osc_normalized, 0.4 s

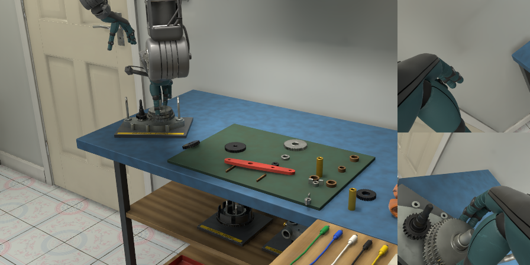R 211 87 878, 0 0 -100, 69 73 1, 68, tips 15 4 124, 24 87 125, 7 87 125, -10 43 56. L 299 491 1012, 1 0 -100, -99 -17 -1, 96, tips 15 12 123, 21 -106 124, 4 -106 125, -13 -107 122. Base. Camera -648 -1366 1473, 53 76 -38, 81 -59 -5

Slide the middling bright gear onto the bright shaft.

[0.000, 0.000, 0.000, 0.000, 0.000, 0.000, -0.57, -0.004, -0.213, 0.020, 0.009, 0.114, 0.005, 0.001, 0.111, 0.014, 0.000, 0.000, 0.000, 0.000, 0.000, 0.000, 0.000, 0.000, 0.000, -1.00, 0.000, 0.000, 0.000, 0.000, 0.000, 0.000, 0.000, 0.000, 0.000, 0.000, 0.000, 0.000, 0.000, 0.000, 0.000]
